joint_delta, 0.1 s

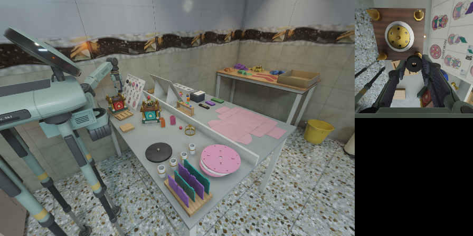R joints -91 109 75 58 80 112 -62, 528 525 216, 1 0 -100, 100 0 1, 35. Torso joints 572. Base. Camera 178 -843 663, 50 70 -51, 80 -61 -4

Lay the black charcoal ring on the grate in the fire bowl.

R486495514452522493570496 B500500500
